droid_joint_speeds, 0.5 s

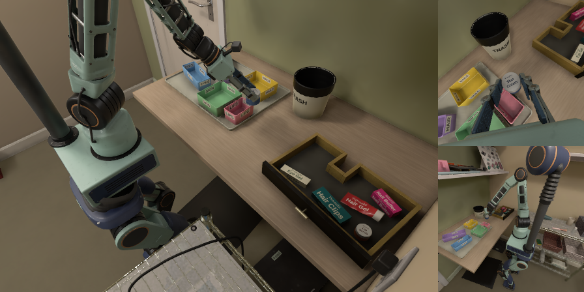R joints 58 18 62 139 81 -38 122, 482 -113 145, 52 -38 -76, -59 -81 0, 46. Torso joints 364. Base. Camera -81 -650 712, 41 54 -73, 75 -65 -7

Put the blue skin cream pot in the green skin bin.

[-0.66, 0.18, 0.14, -0.04, 0.29, -0.51, 0.25, 0.71, 0.000, 0.000, 0.000, 0.000]
